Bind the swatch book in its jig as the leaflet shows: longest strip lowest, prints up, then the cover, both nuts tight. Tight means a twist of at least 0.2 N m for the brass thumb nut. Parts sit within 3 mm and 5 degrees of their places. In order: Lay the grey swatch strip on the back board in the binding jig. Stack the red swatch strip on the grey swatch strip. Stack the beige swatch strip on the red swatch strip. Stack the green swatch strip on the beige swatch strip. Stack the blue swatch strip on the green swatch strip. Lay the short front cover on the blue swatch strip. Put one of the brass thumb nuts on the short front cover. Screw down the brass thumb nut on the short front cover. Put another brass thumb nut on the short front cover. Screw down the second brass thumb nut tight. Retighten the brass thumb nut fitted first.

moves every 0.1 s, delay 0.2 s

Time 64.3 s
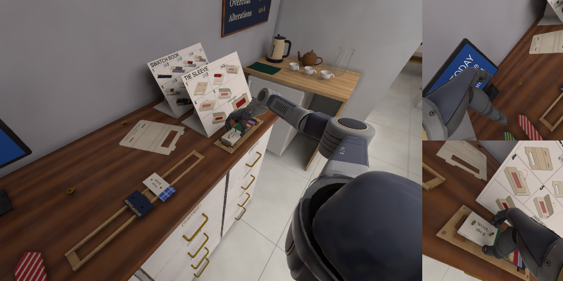C543 R527636414500600500422500563052t516511624i524578625m506578625r490543556l478542551e578571329 L379555303500600500552500415096t515512623i521394624m504394625r487393622l472396602e374555225 E469543

R499499498
hold
hold
Rt502530494i499485497m500486496
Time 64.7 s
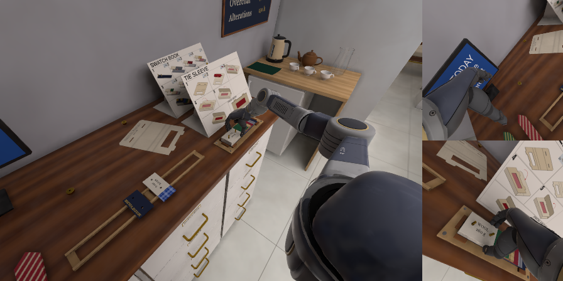C543 R526636414500600500422500563052t515511624i523578625m506578625r490543556l478542551e578571329 L379555303500600500552500415096t515512623i521394624m504394625r487393622l472396602e374555225 E469543

Rt501513499i500494499m500494499
Rt500499500i500501500m500501500
Rt500498500i500502500m500502500
Rt500498500i500503500m500503500
Rt500497500i500504500m500504500
Rt500497500i500505500m500504500r500499504l500499503
Rt500499500i500502500m500502500
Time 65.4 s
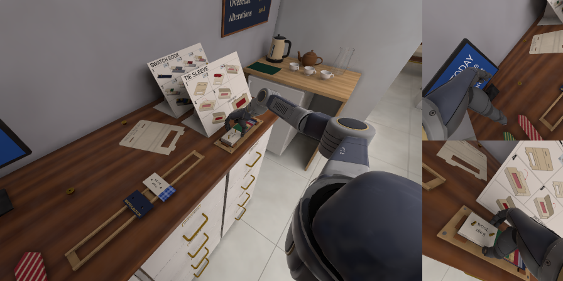C543 R526636414500600500422500563058t515508624i523581625m506581625r490543556l478542551e578571329 L379555303500600500552500415096t515512623i521394624m504394625r487393622l472396602e374555225 E469543

Ri500501500m500502500r500498507l501498506
R500496498t500501500
R500491498t500501500r500501503l500500503
R500484498r500500502l500500502
